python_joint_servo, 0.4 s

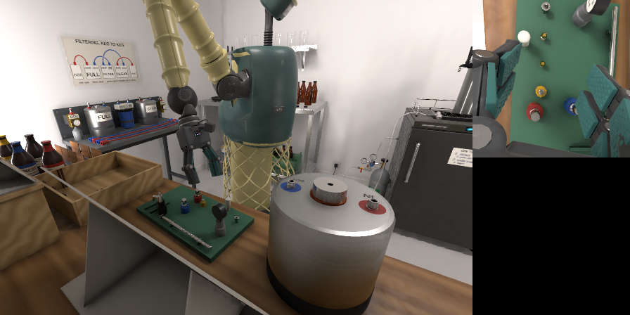R joints 162 31 -22 132 47 -3 76, 568 -436 933, 42 15 -90, 38 -92 2, 68. Torso joints 608. Camera 1137 -520 1219, -88 28 -38, 31 95 -1
arm.servo_j([2.821, 0.543, -0.383, 2.308, 0.816, -0.044, 1.319])
arm.gripper.move(0.068)
torso.move(0.608)

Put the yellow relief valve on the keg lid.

arm.servo_j([2.800, 0.687, -0.361, 2.313, 0.921, 0.084, 1.170])
